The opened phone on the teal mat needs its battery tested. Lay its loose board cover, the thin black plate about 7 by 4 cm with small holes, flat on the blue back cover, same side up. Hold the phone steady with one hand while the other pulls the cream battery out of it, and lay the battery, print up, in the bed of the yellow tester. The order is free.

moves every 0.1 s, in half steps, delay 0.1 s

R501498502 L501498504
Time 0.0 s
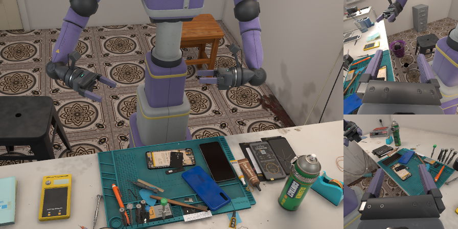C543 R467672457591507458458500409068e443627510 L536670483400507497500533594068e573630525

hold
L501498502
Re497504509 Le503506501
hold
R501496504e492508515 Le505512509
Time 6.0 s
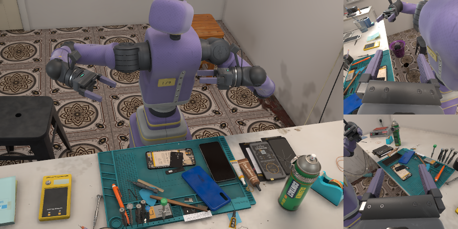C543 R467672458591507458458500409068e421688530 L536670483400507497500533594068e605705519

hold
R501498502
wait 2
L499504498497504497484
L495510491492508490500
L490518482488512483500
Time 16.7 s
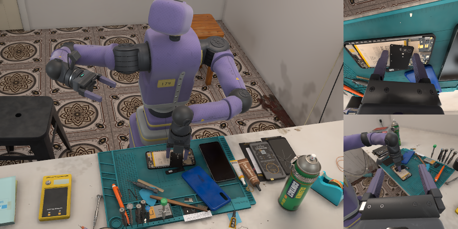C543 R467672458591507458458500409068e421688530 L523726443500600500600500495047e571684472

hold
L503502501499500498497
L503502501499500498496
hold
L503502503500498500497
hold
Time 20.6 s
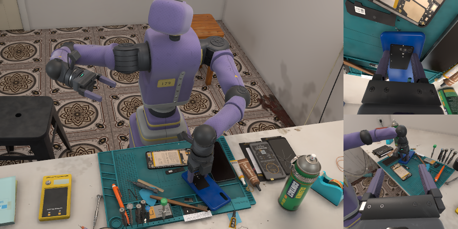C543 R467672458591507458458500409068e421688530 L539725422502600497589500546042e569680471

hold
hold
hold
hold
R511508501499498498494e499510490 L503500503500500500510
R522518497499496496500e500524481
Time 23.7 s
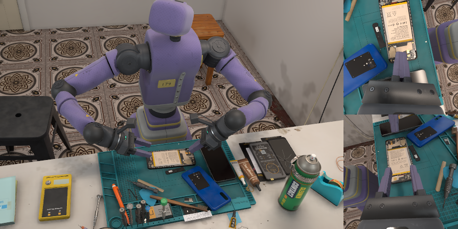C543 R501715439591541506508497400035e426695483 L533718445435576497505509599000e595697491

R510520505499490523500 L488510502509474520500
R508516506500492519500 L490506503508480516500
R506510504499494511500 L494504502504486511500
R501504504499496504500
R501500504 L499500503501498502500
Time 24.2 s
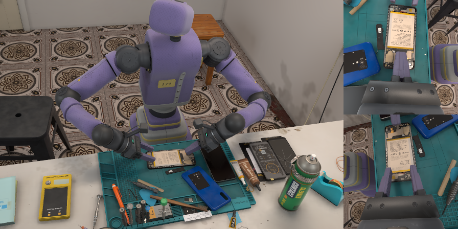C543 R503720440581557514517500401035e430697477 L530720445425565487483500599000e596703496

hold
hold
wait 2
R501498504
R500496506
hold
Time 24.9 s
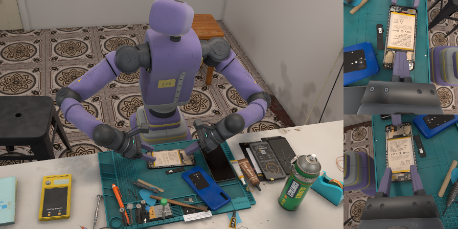C543 R504720440581557515518500402035e430697477 L530721445425565487482500598000e596703497

R501498504
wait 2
R501504502 L501504502
R503510501 L501510502
R503514501501500502500 L499514503
R503516501 L499518504
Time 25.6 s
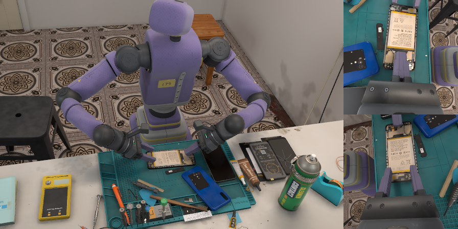C543 R504721440581557515518500402035e430698477 L530722445425565487482500598000e596704497

R503512503 L501516504498498501500
R501508504 L501512502
R501506502 L501510502
L501512502
R500504500
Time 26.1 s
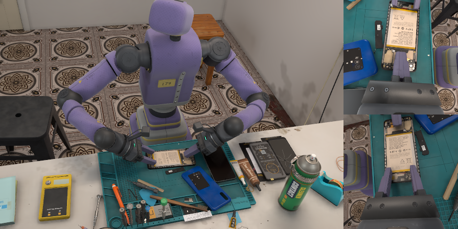C543 R504724440581557515518500402035e431699477 L530724445424564485482501598000e596705498

hold
hold
R503502501
R506502504
R508502504
R510502505
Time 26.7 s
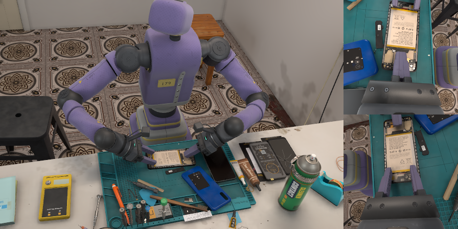C543 R504724440581557515518500402035e431699477 L530724445424563485482501598000e596705498

R510500505
R510498505
R508498504
R503498503
R499498503
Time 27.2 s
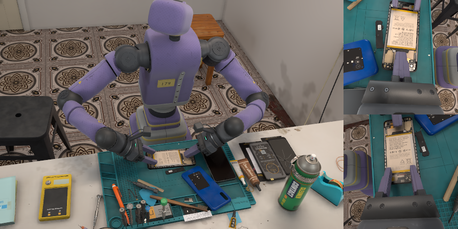C543 R505724440580558515518500402035e431699477 L530724445424563485481501598000e596705498

R496498501
R498502501
R499504503
R501504504
R503504503500498500500
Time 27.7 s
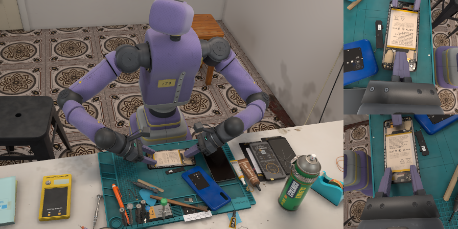C543 R505725440581557515518500402035e431699477 L530724445424563485482501598000e596705498

R508504504
R509504503
R510502505
R510500505
R510498505
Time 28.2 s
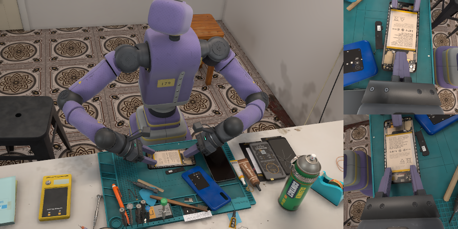C543 R505725440580557515518500402035e431700477 L530724445424563485482501598000e596705498

R510496505500500500500
R510494505
R510494505 L499512504
hold
hold
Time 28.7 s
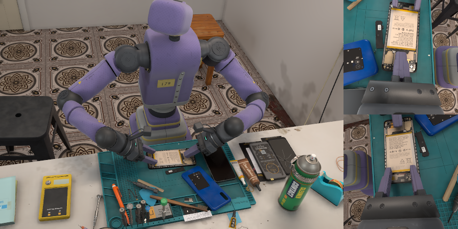C543 R505724440580558515518500402035e431699476 L530724445424563485481501598000e596705498

hold
R505494503
R503490503499500498532
R512488504500500500500
R523486505499500504500
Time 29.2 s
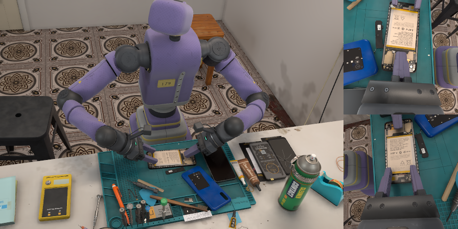C543 R506723441580558515518500402038e431699476 L530724445424563485481501598000e596705498

R532490506498500507500 L499512503
R539496508498500507500
R539504510499500509500
R535508510498500507500
R521512506
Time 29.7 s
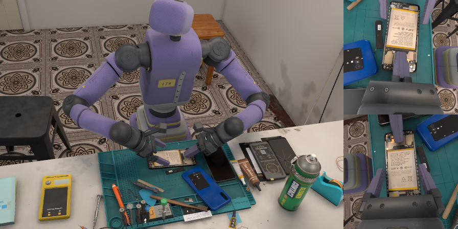C543 R515722442576564514518500402067e436700472 L530724445424563485482501598000e596705498

R508514504
R501512502
R498508501
hold
R501504502501500502494
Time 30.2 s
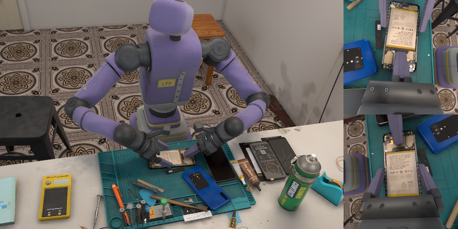C543 R516724442576564514518500402067e438702471 L530724445424563485482501598000e596705498

hold
hold
hold
R499504503501500502494
hold
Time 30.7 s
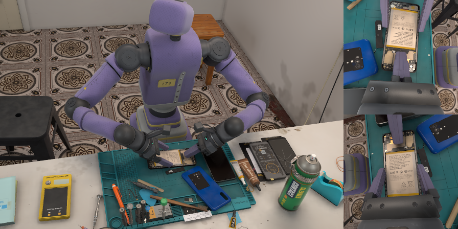C543 R517724442576564514518500402062e438702471 L530724445424563485482501598000e596705498

R501504502501500502494
R501502502
R501496502
R499486504
R499476504
R499472503
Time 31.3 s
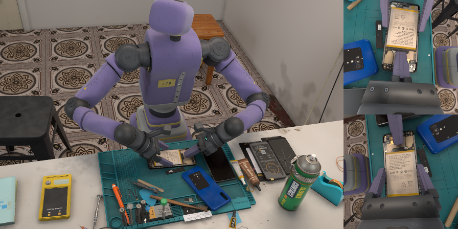C543 R517723442575565514518501402061e438702470 L530724445424563485482501598000e596705498

R501474502
R501484502
R501494502
hold
hold
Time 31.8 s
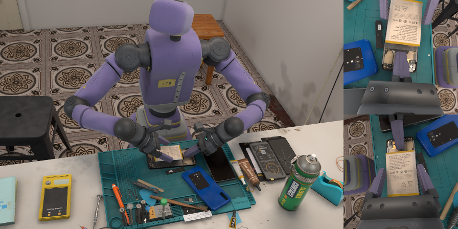C543 R517718443575565514518501402061e438700470 L530724445424563485482501598000e596705498

hold
hold
R500498500
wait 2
R501500502
hold
R498498501
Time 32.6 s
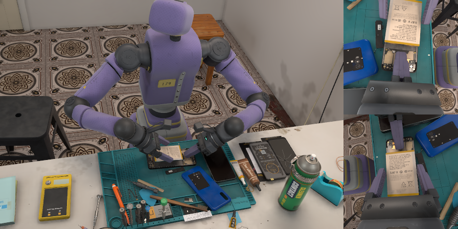C543 R517719442575565514518501402061e438700469 L530724445424563485482501598000e596705498

R492494496500506500500
R484488490500514500500
R473480482498524501500 L501506504
R464476474500532500500 L504496505
R457476472501536502500 L510480505
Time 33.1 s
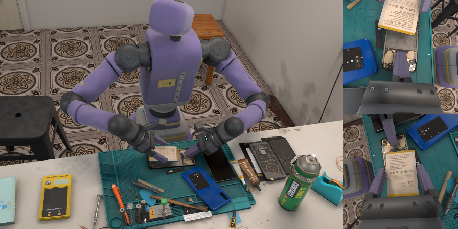C543 R512715439576565504504500400061e434698472 L530724445424564485482501598000e596705498

R455476471501538502500 L519460506
R452478469500538500500 L535452512
R451482467500538500500 L552452517
R450488468501538502500 L563454517
R450488468499538503500 L566454516
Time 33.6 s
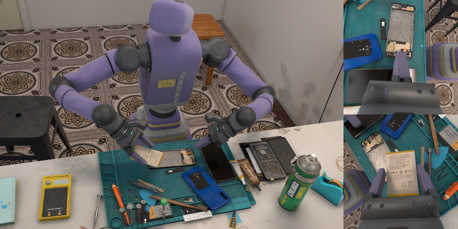C543 R499710430572565477469501405061e425688479 L540714447425564485481501598000e601700500

R448490469499538503500 L566454516
R448490469501540502500 L563458517
R443490468501540502500 L549466515
R441490467501538502500 L535478510
R439492467501538502500 L516490505
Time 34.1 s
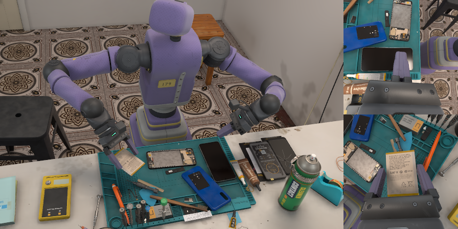C543 R483707421558567453437501423061e420678486 L555703450425564485481501598000e607693507

R439492469501538502500 L505496503
R439494474499538503500
R438496476499538503500
R429496477501536502500
R420498476500534500500
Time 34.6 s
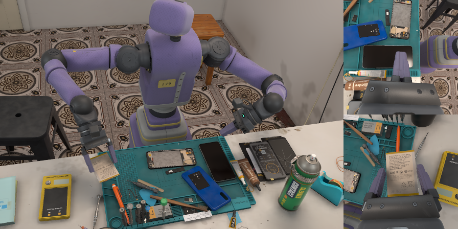C543 R466706412537567436414500450061e419670490 L557702450425564486482501598000e608692508

R407504478498530501500
R398508483496528499500
R394516486496526499500
R397524487496524501500
R430528491498520501500
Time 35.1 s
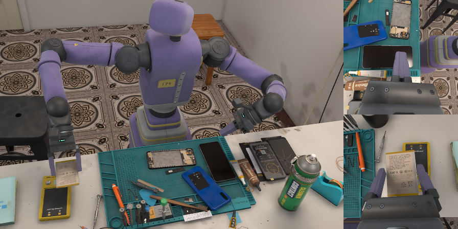C543 R440709407520565427403501474061e419663495 L557702450425564486482501598000e608692508

R466528499498514501500
R488518502
hold
hold
hold
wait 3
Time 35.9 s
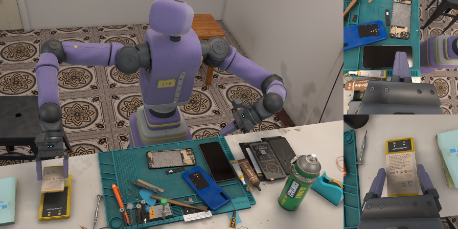C543 R432713406513565425402500483061e419664495 L557702450425564486482500598000e608692508

hold
R504502494
R506508481
R510514465
R513520456498500501500
R510524461
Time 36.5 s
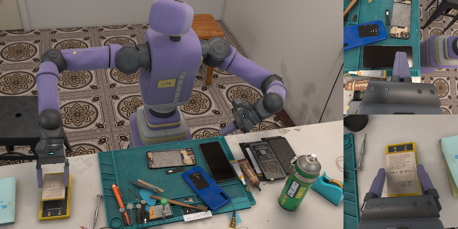C543 R434716400514565425402500482061e419670491 L557702450425564486482501598000e608692507

R507524470
R506520485
R504516499498500501500
R501510504
hold
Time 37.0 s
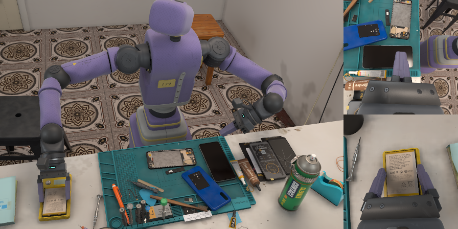C543 R435723394514564424402500482061e421682485 L557702450425564486482501598000e608692508

hold
R499498504
hold
R501498504
hold
R501498504500500500510
hold
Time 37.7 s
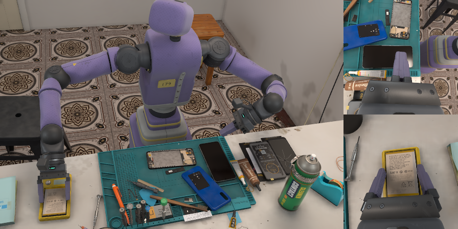C543 R435723394514564425402500482061e421682485 L557702450425564486482500598000e608692508

hold
hold
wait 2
R501496504
R501490504
R501482508
